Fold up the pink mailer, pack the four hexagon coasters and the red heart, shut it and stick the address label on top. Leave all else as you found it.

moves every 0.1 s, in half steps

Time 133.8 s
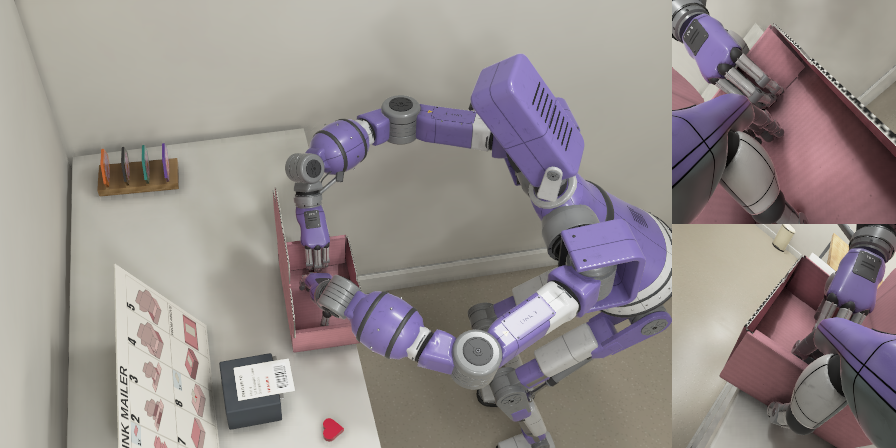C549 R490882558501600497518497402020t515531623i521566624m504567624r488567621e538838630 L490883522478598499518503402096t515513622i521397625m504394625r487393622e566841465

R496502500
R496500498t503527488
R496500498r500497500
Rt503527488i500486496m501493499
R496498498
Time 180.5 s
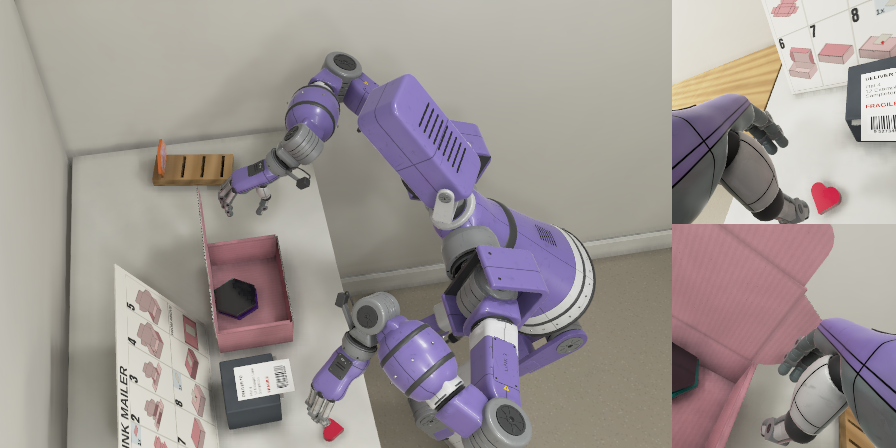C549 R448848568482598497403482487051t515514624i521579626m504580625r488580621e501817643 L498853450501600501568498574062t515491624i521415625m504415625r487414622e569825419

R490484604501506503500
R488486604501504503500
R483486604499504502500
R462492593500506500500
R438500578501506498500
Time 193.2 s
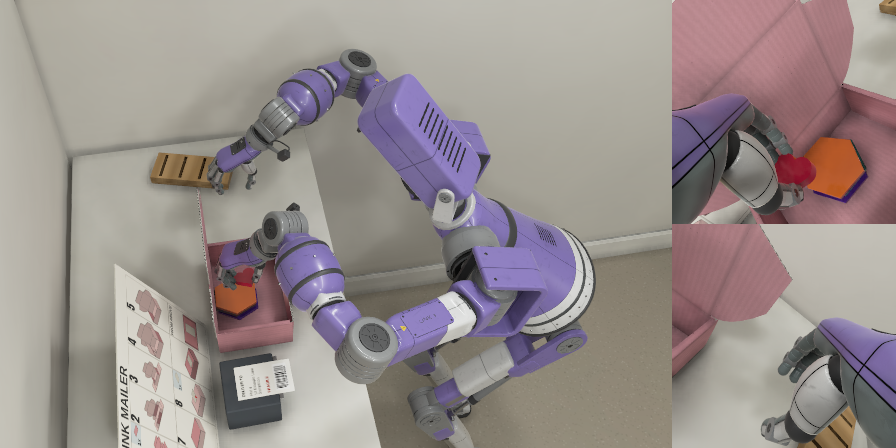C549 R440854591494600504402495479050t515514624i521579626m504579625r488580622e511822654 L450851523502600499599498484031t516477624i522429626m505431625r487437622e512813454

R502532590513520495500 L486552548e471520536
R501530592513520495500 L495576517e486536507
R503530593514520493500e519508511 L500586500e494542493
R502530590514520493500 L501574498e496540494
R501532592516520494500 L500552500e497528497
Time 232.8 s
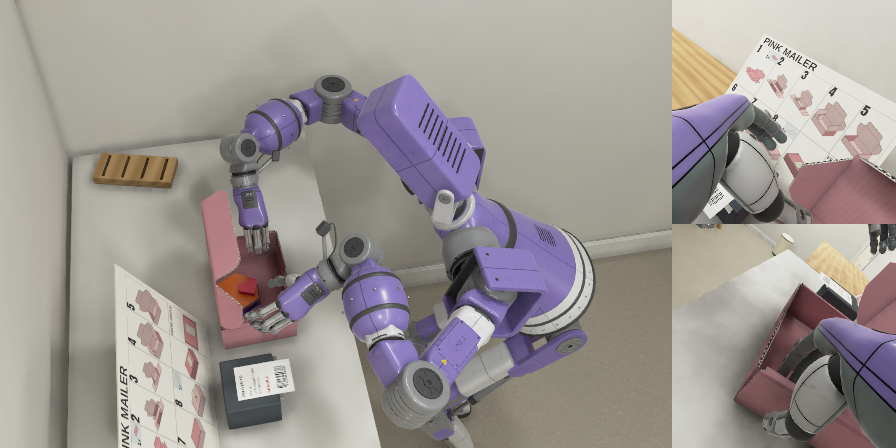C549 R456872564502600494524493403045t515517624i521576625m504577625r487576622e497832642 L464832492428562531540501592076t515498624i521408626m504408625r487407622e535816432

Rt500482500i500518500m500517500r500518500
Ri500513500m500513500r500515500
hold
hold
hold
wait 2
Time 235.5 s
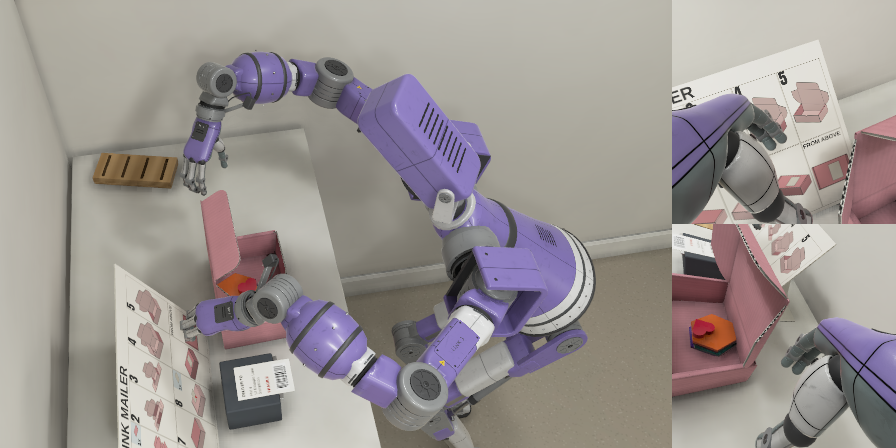C549 R429838580510599498450503414076t515501624i521592626m504592625r487593622e495815636 L441836482487594532599509515076t515498624i521408626m504408625r487407622e534817432

R466498448503528497500 L491506516482530490500
R470500443503526497500 L490506518482532490500
R476502439503524499500 L489506519484532491500e468484528
R493506430503520499500e488484467 L491508526484530491500
R511508430501514498500e494488478 L493506532484530491500
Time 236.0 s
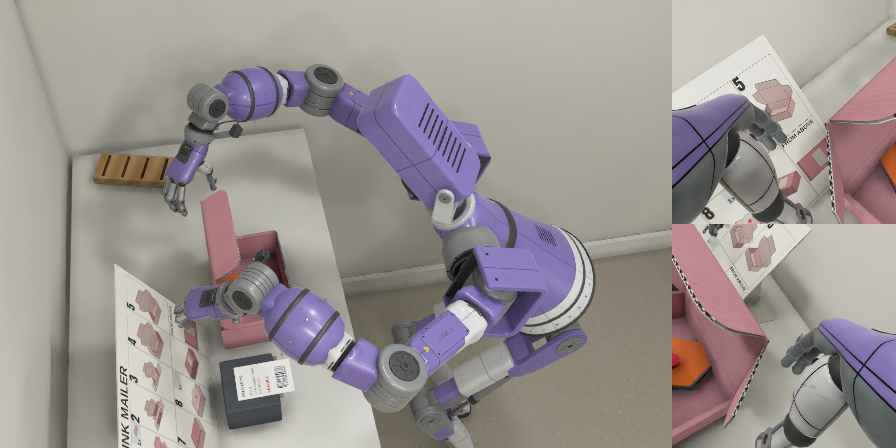C549 R423839563512599498432507427076t515501624i521592626m504592625r487593622e490811625 L439838487503598518599500484076t515498624i521408626m504408625r487407622e525814439

R513506455500508500500e498494490 L495508537482532490500
R506504487 L496510540483528493500
R509500493 L505506539489518495500
R519500486 L513502530
R526498481 L518498529
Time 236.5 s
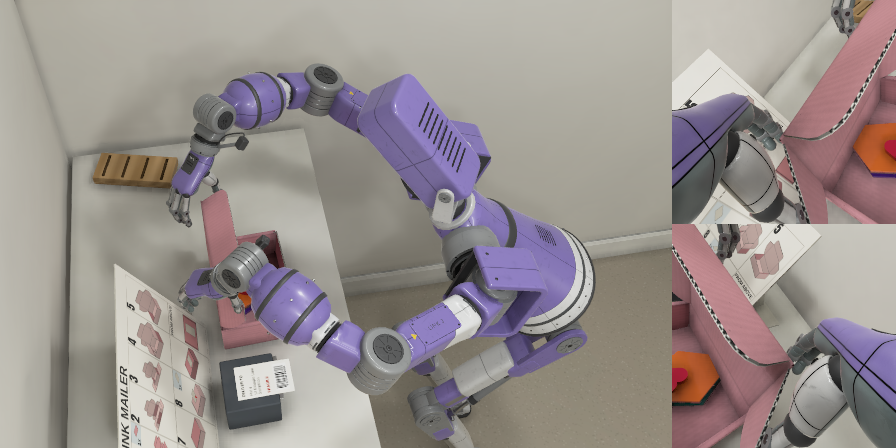C549 R427839558512599498430507429076t514501624i521592626m504592625r487593622e490810624 L441840496510599507594493468075t514498624i521408626m504408625r487407622e519812446

R524498480 L517500531
R521500476 L512500538t501501500
R520498474500498500500 L508498543500502500500t502501500
R523488471501484498500 L508488543499514497500
R528482471502474496500t502500500 L509482539499526497500t503500500
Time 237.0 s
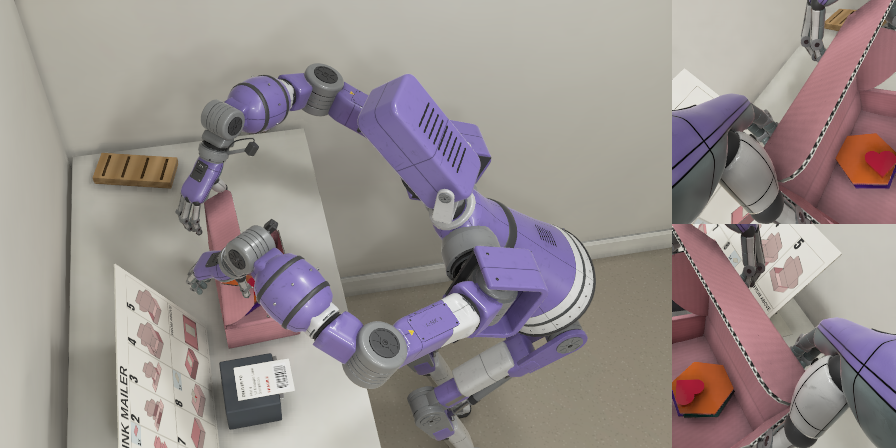C549 R433838551513599499436507424077t513500624i521592626m504592625r487593622e489810624 L444838507511599506592492461078t513501624i521408626m504408625r487407622e517811449

R535494485494480504500t503501501 L524494530504520506500
R546510500484492511500e525514559 L541510520510508517500t505497501
R552522510482498516500t506503501 L549520517510502522500t506496501
R549528513480500515500t506504501 L547528512510500522500t507496501
R541534511481502514500t506504501 L543534508510498522500t506495501e549524452
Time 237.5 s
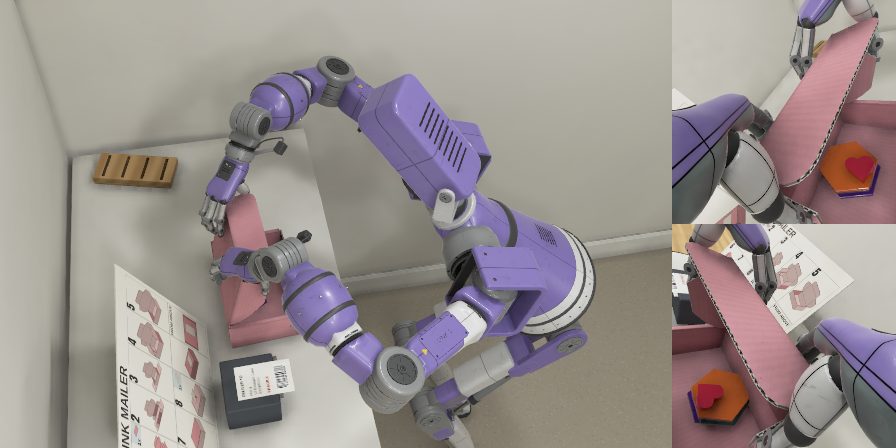C549 R444842552502599484441488420077t515500624i521592625m504592625r487593622e496815637 L454842511495599514589511455077t515500624i521408626m504408625r487407622e524817439

R538538512481502514500t505504501 L541538507512498523500
R538542512478500515500 L539540506512500523500
R534544512478500515500 L535542504510500522500
R528548512479500513500t501502500 L532546503512500523500
R523546512482500512500 L526542500513500521500t501498500i500501500
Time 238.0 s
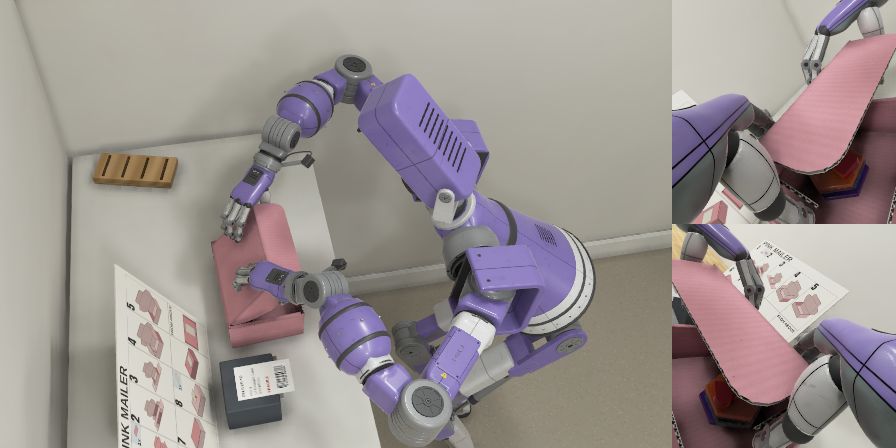C549 R453852554488593466444465425076t517502625i521593625m504592625r487593622e508825652 L463853512473593525584535458076t517498625i521406625m504408625r487407622e537826429

R513530515488500508500i501498500 L518530495507500514500
R503514514494500504500t500501500 L508514491502500505500t500499500i500502500
R498506510i500496500 L503504493i500503500
Rt499500499
Rt499500500i499495501 Li500504500
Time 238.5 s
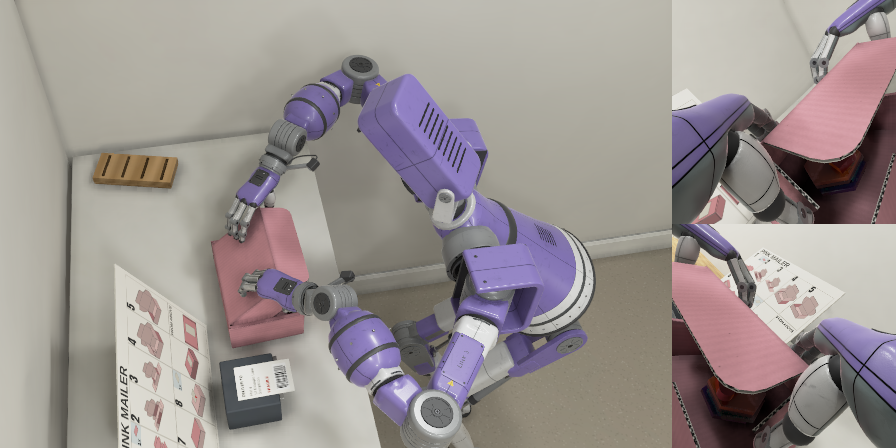C549 R453855556485591462446460426077t516502624i521594625m504592625r487593622e513829656 L465855511469591527582540459076t516498625i521406625m504408625r487407622e542830426

Lt499500500
hold
Ri500495500 Li500504501
Rt500502500i500495500
Ri500495500 L500502500
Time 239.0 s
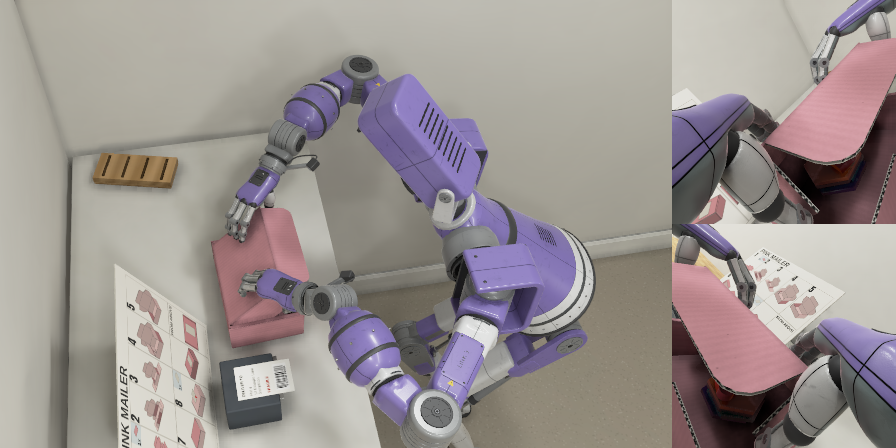C549 R453855556485591462446460426077t515501624i521593625m504592625r487593622e513829656 L465855511469591527582540459076t515499624i521407625m504408625r487407622e542830426

R502502505506498496500i500495501 L505504498498498495500
R502504512512496492500 L509506493495496487500
R502506512513496490500i499495501 L509508493493496486500t501499500
R502510510512498492500 L509510493493498486500t500501500
R503510508512500492500t500499500i499495500 L507510494495500487500t500501500
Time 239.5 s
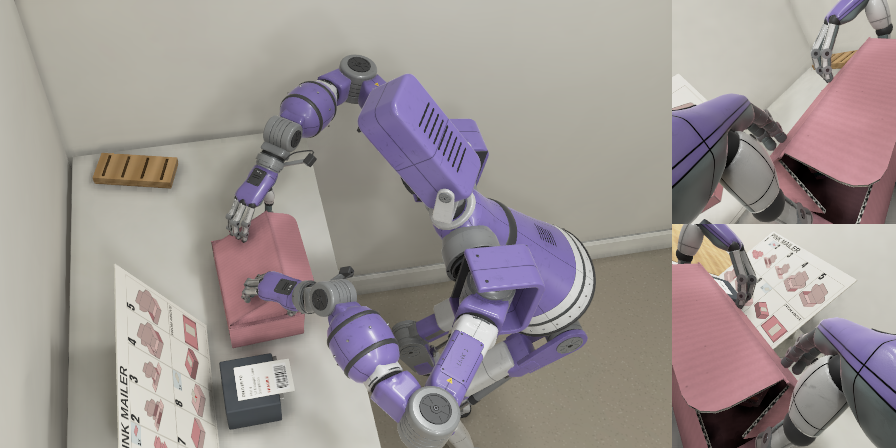C549 R454857559492595471445471422074t515502624i521591626m504592625r487593622e511828655 L467857509479595522587529459076t515498624i521407625m504408625r487407622e541828427

R504510506510500491500 L506510496494500489500i499504501e494486504
R503510503510500491500i500496500 L504510500494500489500
R501510503511500494500i500497500 L502510501494500489500
R502508501i500498500 Li500504500
R500502500
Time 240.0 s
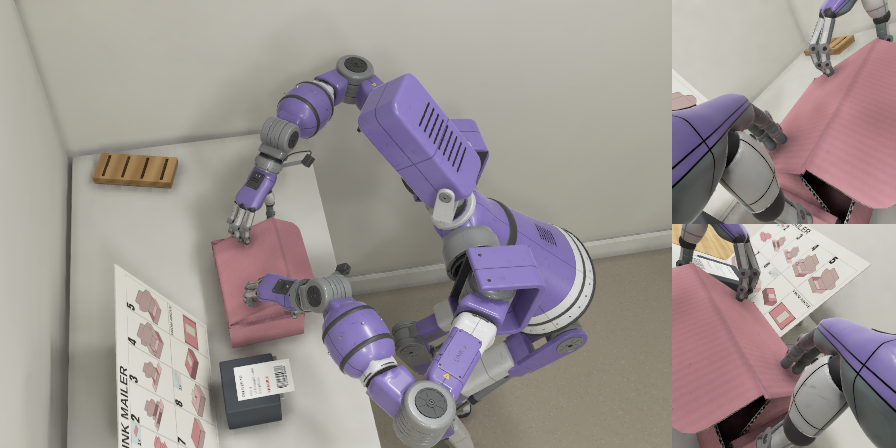C549 R455859560497597478444480420075t515501624i521590625m504592625r487593622e509826653 L468859509486597518588520458075t515499624i521409626m504408625r487407622e539826428

R492496499491500505500i500499500 L493496497505500509500
R484488497482500512500i500500501 L485490494509500519500
R478484495484500511500i500502500 L480484491508500517500i499501500
R476480494493500506500 L476480490503500508500i499500500
R472478494501500498500i500502499 L474480491499500497500i500499499
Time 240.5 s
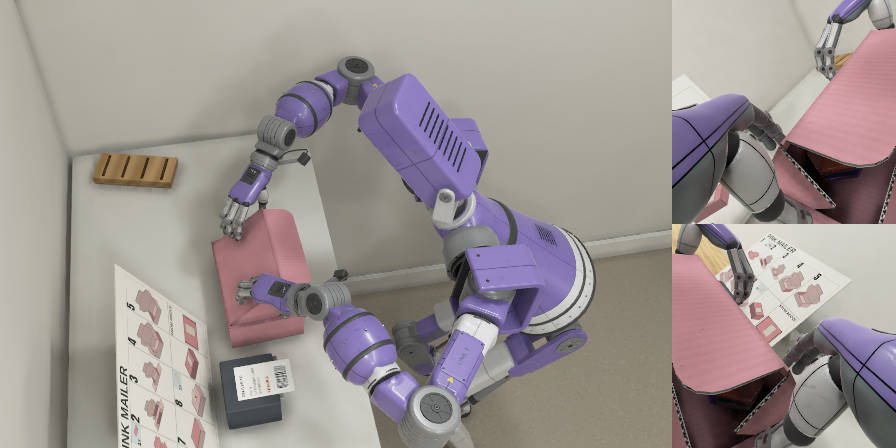C549 R450855559491595469445469422075t515501624i521591625m504592625r487593622e510828654 L463855507477595523586531459074t515499624i520411626m504408625r487407622e541828427

R473472497507500494500 L472476488495500491500i500498500
R485450509509500495500i500501500 L464470478493506491500i501497500
R500424520e503466497 L456464466493514495500e486490507
R514410517e510462502 L453474469493522495500e474488515
R525412507500504500500e507466499 L453494477492528494500e464492523
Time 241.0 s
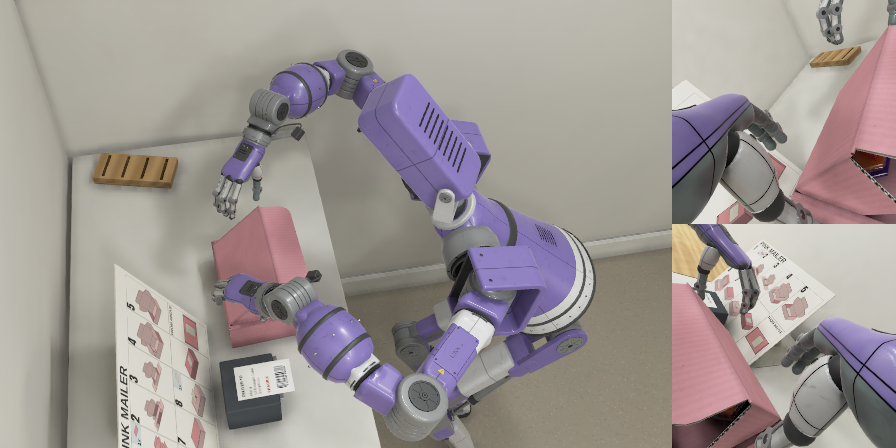C549 R449837562493596473444474421076t515501624i521592625m504592625r487593622e507821651 L452849500487597519582522447076t515499624i521408626m504408625r487407622e535824430

R535438480508512497500e495464487 L454504486489530495500
R540464454515520496500e480456470 L455508489489530495500
R540482439518524495500e472450455 L455512498489532495500
R536494437518524493500e463458445 L460512513491532496500
R534498436520526494500e457462433 L463518534490532498500
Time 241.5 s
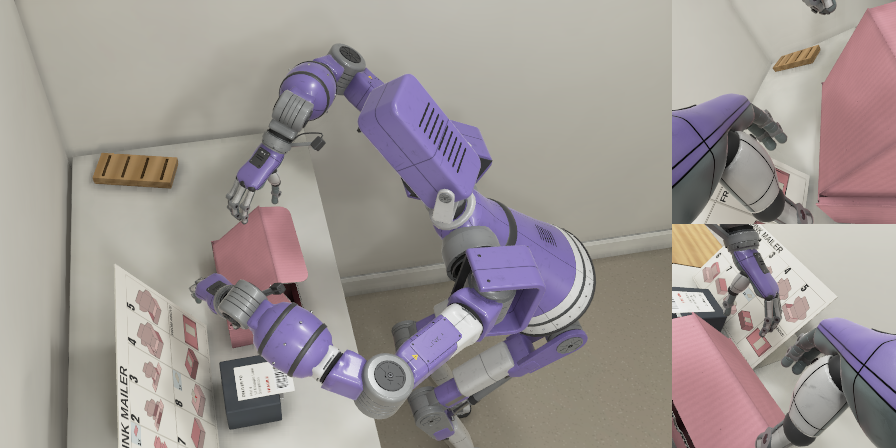C549 R459830549495599488429488431076t515501624i521592625m504592625r487593622e502809642 L441851501496599513563512423076t515499624i521408626m504408625r487407622e521824441

R535502434518526493500e455466422 L466524548487530499500
R538514427513520495500 L466524557487530499500
R537524425508512497500 L465524561489530500500
R523520451 L467530562489530500500
L472536560489530500500
